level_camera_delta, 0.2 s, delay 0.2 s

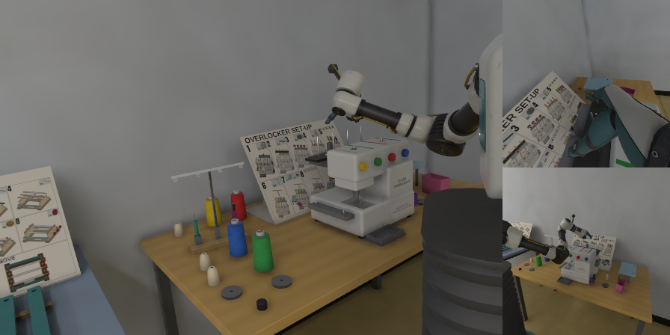R 302 195 1348, -40 70 59, 83 0 56, 96, tips 16 -12 123, 23 101 126, 6 106 125, -10 40 66, -21 40 59. Base. Camera 1277, -3 25 97, 99 10 0

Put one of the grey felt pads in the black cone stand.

R490498496504490497477t499517502i501490500m500487500r500500500l500500500
